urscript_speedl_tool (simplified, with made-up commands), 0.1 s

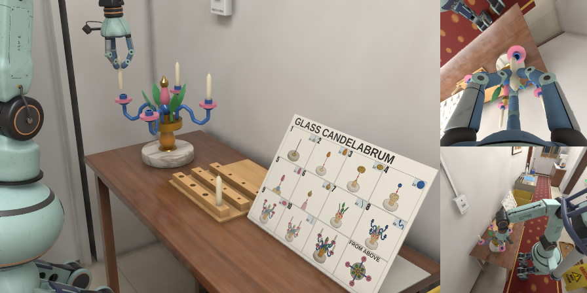R -329 347 1563, 3 100 -3, 49 1 87, 10, tips 0 -12 146, 12 7 146, -11 7 146. Base. Camera 669, 0 38 93, 100 1 0

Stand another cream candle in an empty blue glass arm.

speedl(in_tool([0.010, 0.006, -0.007, 0.03, 0.01, -0.11]), a=5)
rq_move(255)
set_thumb([0.000, 0.000, 0.000])
set_index([0.000, 0.000, 0.000])
set_middle([0.000, 0.000, 0.000])
set_base([0.000, 0.000, 0.00])
